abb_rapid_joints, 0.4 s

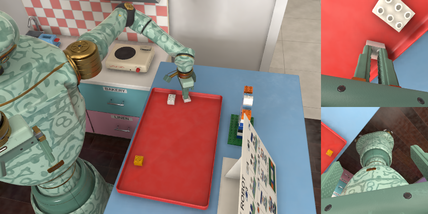R joints 143 23 -94 93 -94 126 -152, 404 -78 473, 0 0 -100, 0 -100 0, 110. L joints 99 123 -119 104 -117 71 -156, 162 621 40, 1 1 -100, -87 49 0, 12. Torso joints 285. Base. Camera 828 -48 964, -54 42 -73, 66 75 -6
T_ROB_R: MoveAbsJ [142.8,23.1,-93.5,92.7,-94.0,126.3,-152.3], vmax, fine, tool0;
T_ROB_R: g_MoveTo 110.0;
T_ROB_L: MoveAbsJ [98.7,122.9,-119.3,103.7,-117.2,71.1,-156.1], vmax, fine, tool0;
T_ROB_L: g_MoveTo 12.3;
Set_torso [285.4];
Set_base [0.0,0.0,0.0];

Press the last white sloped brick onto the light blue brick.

T_ROB_R: MoveAbsJ [142.8,23.0,-93.6,92.5,-94.0,126.3,-152.3], vmax, fine, tool0;
T_ROB_L: MoveAbsJ [98.8,122.3,-119.8,104.5,-117.6,70.7,-154.5], vmax, fine, tool0;
Set_base [0.1,-0.1,0.0];
